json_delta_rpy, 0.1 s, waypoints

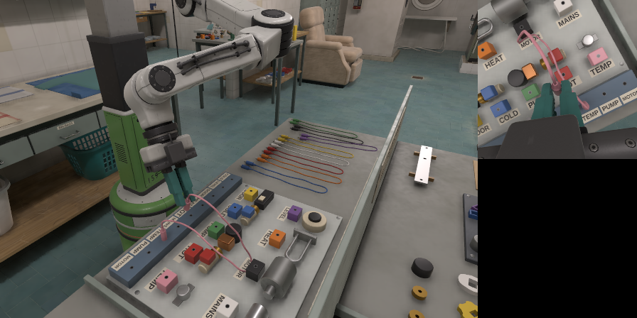R 647 -478 157, 44 -15 -89, -32 -95 0, 12. Base. Camera 1000 -837 535, -45 73 -50, 85 52 -1

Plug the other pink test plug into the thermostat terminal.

{"arm": {"position": {"x": 7.2, "y": -51.7, "z": -9.4}, "rotation": {"roll": -2.8, "pitch": -8.8, "yaw": -0.3}, "grip": 0.00}, "base": {"forward": 0.3, "left": -0.1, "turn_left": 0.0}}
